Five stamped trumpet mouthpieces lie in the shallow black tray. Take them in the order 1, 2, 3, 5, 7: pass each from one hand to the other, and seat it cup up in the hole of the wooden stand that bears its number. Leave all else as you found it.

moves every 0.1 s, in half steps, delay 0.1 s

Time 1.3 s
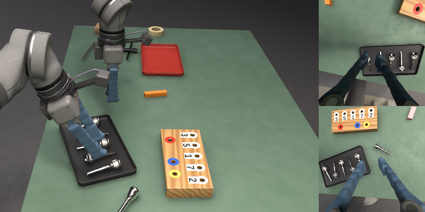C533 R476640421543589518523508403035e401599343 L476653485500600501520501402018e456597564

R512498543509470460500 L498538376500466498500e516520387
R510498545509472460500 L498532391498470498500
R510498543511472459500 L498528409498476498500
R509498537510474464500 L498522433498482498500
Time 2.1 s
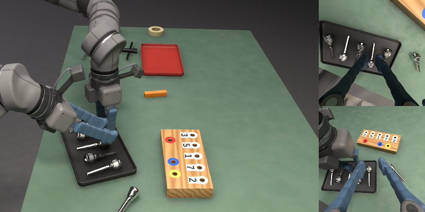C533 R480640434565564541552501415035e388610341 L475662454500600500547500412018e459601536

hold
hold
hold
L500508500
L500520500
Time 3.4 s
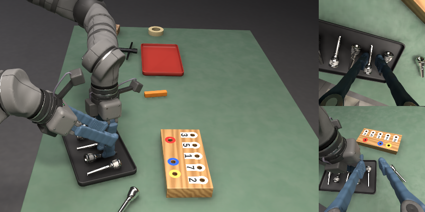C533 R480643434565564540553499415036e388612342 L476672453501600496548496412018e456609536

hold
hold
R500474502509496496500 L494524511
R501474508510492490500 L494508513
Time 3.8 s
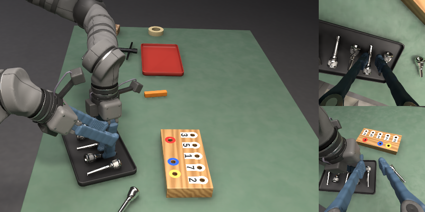C533 R480643434566565539553497415036e388612342 L476672453501600495548495413018e456610537

R503474518513486481500 L494488511
R503480526514482475500 L493474507
R504486532515478471500 L492474503
R503494538513476471500 L492482499
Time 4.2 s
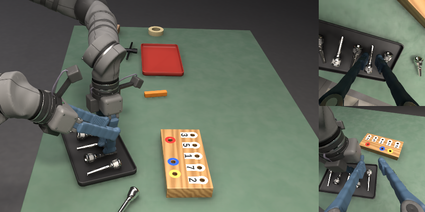C533 R481640436569557545558495419035e386613341 L476669454500600496549496413018e457607538

R501502536510480478500 L493496493
R498508535507486484500 L492504489
L492508487
hold
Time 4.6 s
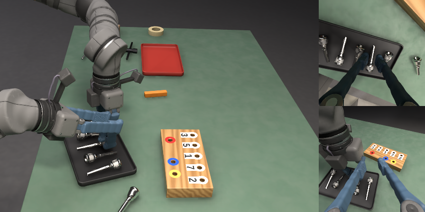C533 R482638439571544556565489425032e381614340 L476667455500600494550495413018e457607540

R494510523502496502500
hold
hold
hold
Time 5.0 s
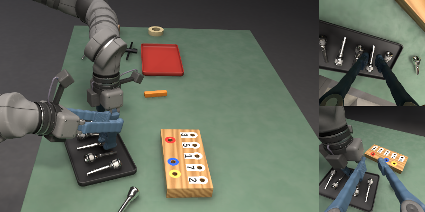C533 R482638440571542557566488426032e381614340 L476667455501600492550493414018e456608542

R493510520 L492506487
L492510487
L492522487
L490532488
L490542488
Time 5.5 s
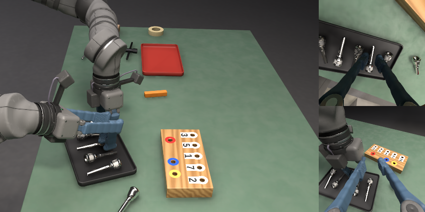C533 R482638440571542557567488426033e381614340 L476668455501600492550492414018e456608542

L490546490
L490546492521504502500e498510445
L491546494
hold
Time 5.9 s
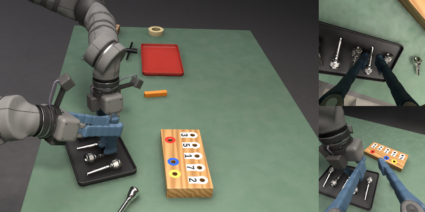C533 R482641440570544556567487427033e381615340 L476671454502599489549490414018e455611542

hold
hold
hold
R494480511 L489518498
R491480496 L489504498
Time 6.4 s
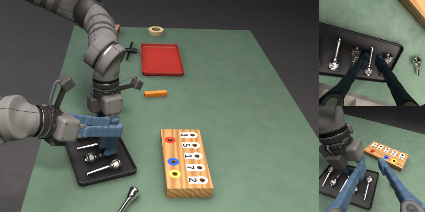C533 R482641440570545555567486427034e381615341 L477672454502599488549489414018e454612543

R487482464 L492494499
R484488434 L496492501
R483496409 L499498504
R482502404 L503500506
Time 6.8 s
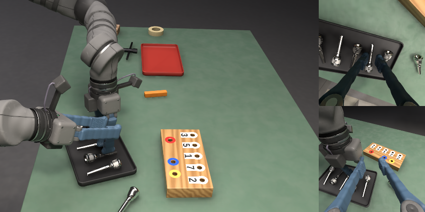C533 R481638434570542557567487427035e378611337 L476669454501600495548495412018e456609539

R487510429
R493508463
hold
hold
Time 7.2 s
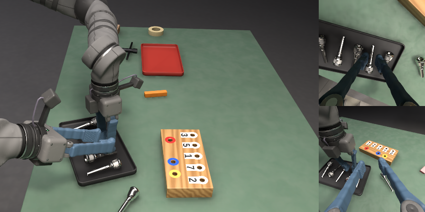C533 R479638423570542558567489427035e370601332 L476669454500600499548499412018e457607536

hold
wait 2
L500502500
L500506500
L500516500
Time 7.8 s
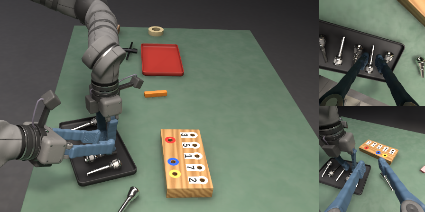C533 R479639423570542558567489427035e370601331 L476669454500600500548500412018e457606536

L498524500
L498530500
L500532500
L500528500
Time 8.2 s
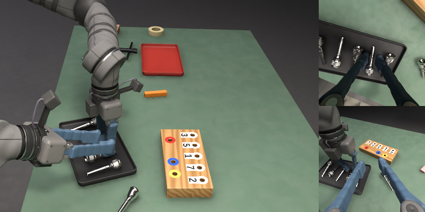C533 R479639423570542558567489427035e370601331 L476672454500600500548500412018e456608536

L500522500
hold
L500506500
hold
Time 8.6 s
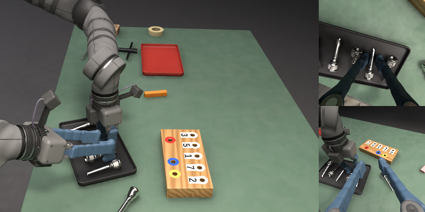C533 R479639423570542558567489427035e370601331 L476676454500600500548500412018e455611535

hold
L500502500500500500482
hold
hold
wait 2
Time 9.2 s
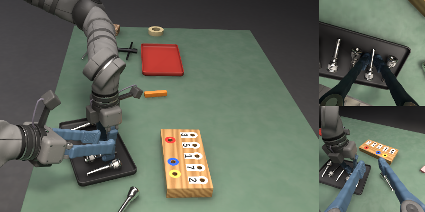C533 R479639423570542558567489427035e370601331 L476677454500600500548500412011e455611535

hold
R500500502 L500494500
R499500506 L500482500
R501500514501498496500 L504462501497500505500
R500498524501496494500 L513440502494498511500
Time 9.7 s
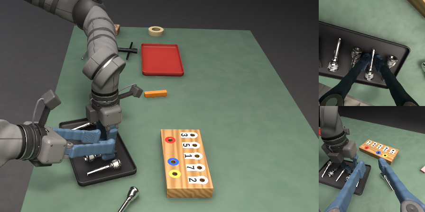C533 R479639423570542558567489427035e370601331 L476675454500600500548500412010e455610535

R503498536502494491500 L523430504490496522500e512470510
R503498548502492489500 L531430504484494533500
R503498558504490487500 L535440504479494540500
R504498566503490485500 L540448505477494543500
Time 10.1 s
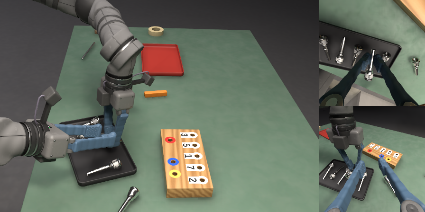C533 R479639429570538561569487429035e372604333 L479664455487599493550501413010e457605537

R504498568503490485500 L542456505477492543500
R506496564503490485500 L543458504477492543500
R507500560502490487500 L542460505477492541500
R512502553502492489500 L542460505477492539500
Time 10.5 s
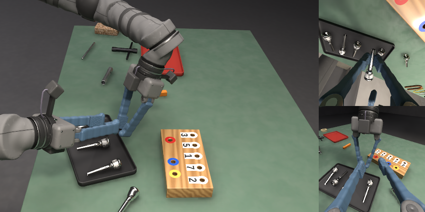C533 R480638440569531566572482433035e376613338 L486657456463591480553503415010e458602535

R513504547 L535466504480492534500
R514504532501496496500 L527472503485494527500
R510504521 L516484501
L508492501
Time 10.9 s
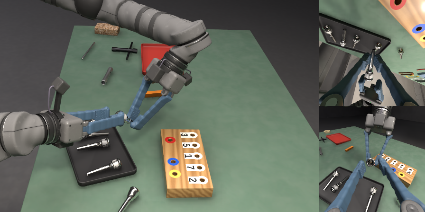C533 R482639447568528568574480435035e380618342 L492651456447579468556504417010e459598527

L502496502498500502500
L500498500
hold
hold
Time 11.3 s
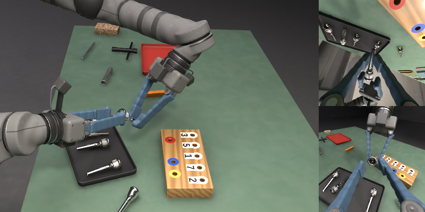C533 R483639448567528569574479436035e382619343 L493651456446578467556504417010e459597525

R507500505
R512502510
R519506517
R522508522
R522508522
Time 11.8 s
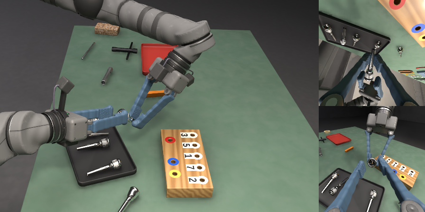C533 R484639450567528569574479436035e383620344 L492651456446578468556504417010e459597525

R520506519
R512506512
hold
hold
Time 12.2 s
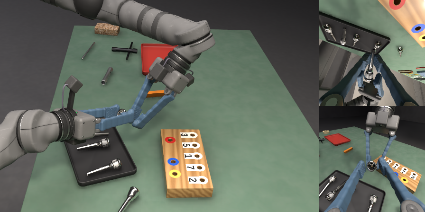C533 R488640453567528569574480436035e387622347 L492651456446578468556504417010e459597525

R500500498500502500465
hold
R500500500
hold
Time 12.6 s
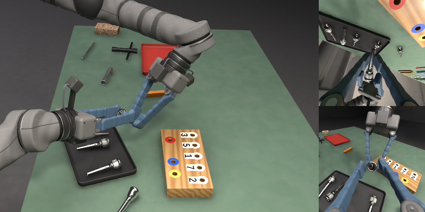C533 R488641453568528568573479435032e387623347 L493651456446578467556504417010e459597525

hold
hold
hold
hold
L500500500500500500513
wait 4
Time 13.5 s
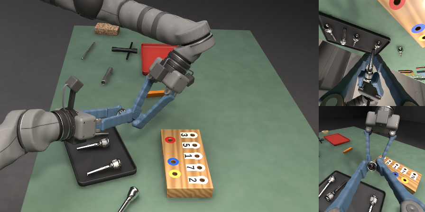C533 R488641453568528568573479435021e387623348 L493651456446578468556504417014e459597525

hold
R497498496 L505494503
R490494490 L509486506
R491492481498500502500 L515474514502502498500
R495492474495500507500 L516468523503502493500
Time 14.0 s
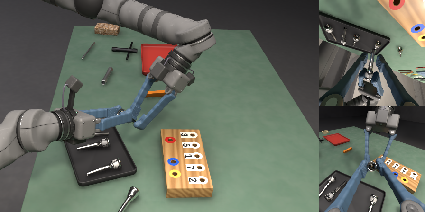C533 R487641453568528568573480435021e386623347 L493650457446578468556504417023e459596525

R520496478488498514500 L509470529506506487500
R550502487482498524500 L494484536509510480500
R580508495475500531500 L472504534511514474500
R600510504472500536500 L452528535514516467500
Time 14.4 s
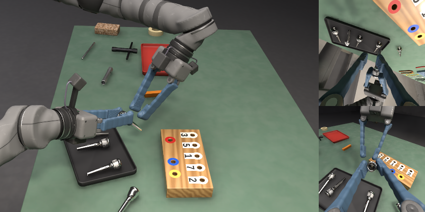C533 R490640449566535567575481436021e390615344 L495645461450582471554503416023e460594530

R611512508468500538500 L435542534516518463500
R615512507469500540500 L427550534515518461500e481544585
R614512510469500542500 L425550534515520461500e479542573
R614510510469502540500 L425550534517520460500e479538561
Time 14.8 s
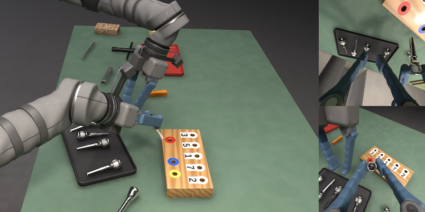C533 R508642450555559559578488439021e412603353 L486651467467593483546500411023e459599545

R610510510470502538500 L428548531517520460500
R603512508472502536500 L434548528516518465500
R587518507475502531500 L443548525513516469500
R566524506480502524500 L457548518510512476500
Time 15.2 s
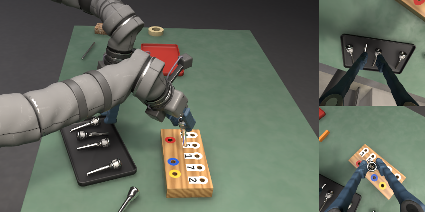C533 R526644451539579548580496441021e432593373 L474659472488599495535499406023e456605555

R542528505486502515500 L470544514507508484500
R522526500 L481534508504506491500
R510522498 L491524504
hold
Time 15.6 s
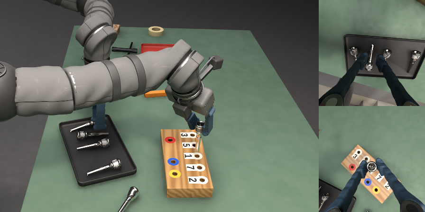C533 R535648452529587540580500441021e440589391 L468667475500600500530500405023e454609557

R500506500
hold
hold
hold
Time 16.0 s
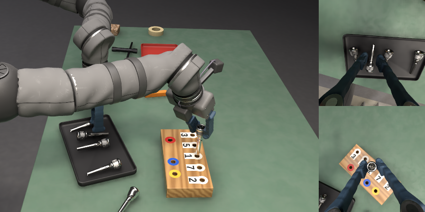C533 R535650452530587540580500440021e440590391 L467668475500600500529500404023e453610557

R500502500 L500502500
R500506502 L500506500500498500500
R500510502 L500510500
R500512502 L500512500e494516499
R500512500 L500512500
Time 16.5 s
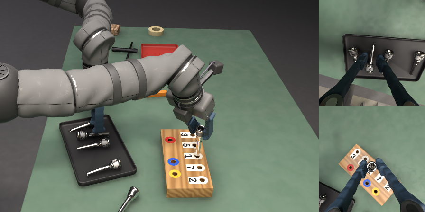C533 R535651452530587540580500440021e440591392 L467669475500600500530500405023e453611557

R500512500 L500512500
R500512500 L502512500
R500512500 L500512500
R500512500 L500512500
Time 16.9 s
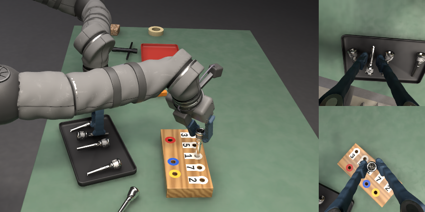C533 R535653452530587540580500440021e440592392 L467671475500600500530500405023e452613557

R500512500 L500512500
R500512500 L500512500
R500512500 L500512500
R500512500 L500512500
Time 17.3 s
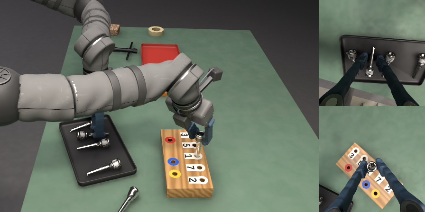C533 R535655452530587540580500440021e440593392 L467673475500600500530500405023e451614557

R500512500 L500512500
R500512500 L500512500
R500512500 L500512500
R500510500 L500510500
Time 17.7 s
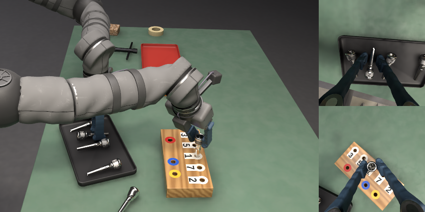C533 R535658452530587540580500440021e440594393 L467675475500600500530500405023e451615557

hold
hold
R500504500
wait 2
R500504500500500500513 L500502500500500500490
L500502500500500500490
L500502500500500500490
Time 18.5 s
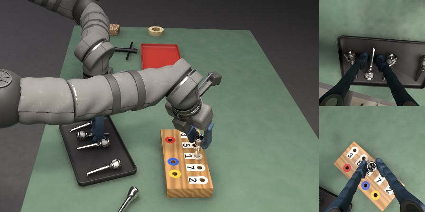C533 R535658452530587540580500440021e440595393 L467676475500600500530500405023e450616557

hold
L500500500500500500487
hold
hold
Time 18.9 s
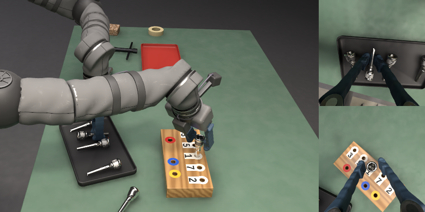C533 R535659452530587540580500440035e439595393 L467677475500600500530500405013e450616557

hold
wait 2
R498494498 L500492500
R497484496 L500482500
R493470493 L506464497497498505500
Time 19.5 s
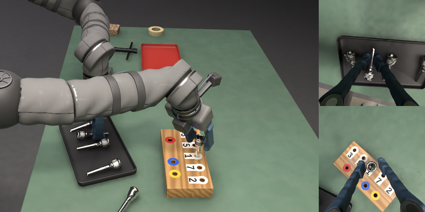C533 R535659452530587540580500440035e439595393 L467676475500600500530500405010e450616557

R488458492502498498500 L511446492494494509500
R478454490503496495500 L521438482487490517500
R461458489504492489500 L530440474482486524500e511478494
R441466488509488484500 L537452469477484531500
